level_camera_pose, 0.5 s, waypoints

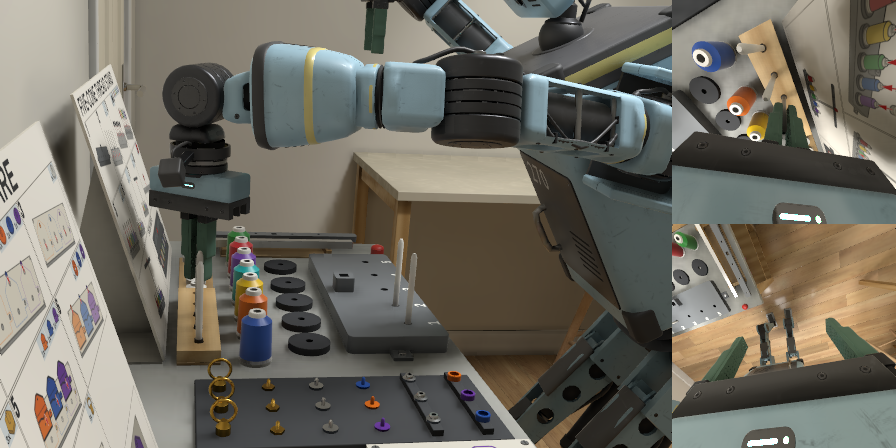R 70 47 1444, 0 100 0, -7 0 100, 110. L -145 305 917, 1 100 0, -91 1 42, 6. Base. Camera 383, 2 25 97, 100 -7 0
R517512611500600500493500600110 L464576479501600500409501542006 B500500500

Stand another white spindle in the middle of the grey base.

L464567479501600500409501542000
